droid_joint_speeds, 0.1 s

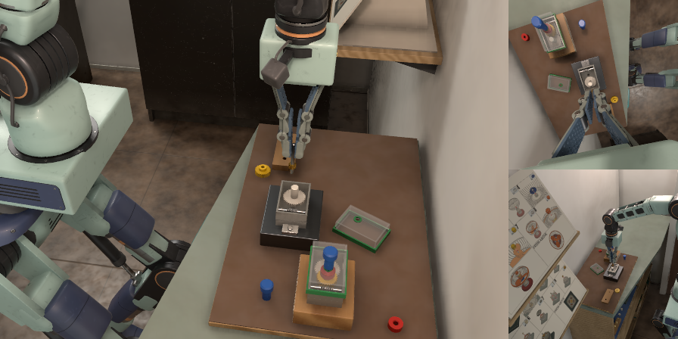R joints 11 10 7 109 -1 61 84, 448 -30 163, 0 1 -100, -100 -5 0, 4. Torso joints 279. Camera 520 -656 669, -15 73 -66, 98 21 0

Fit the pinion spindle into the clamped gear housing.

[0.10, 0.14, -0.07, 0.03, 0.00, -0.17, -0.16, 1.00, 0.000]
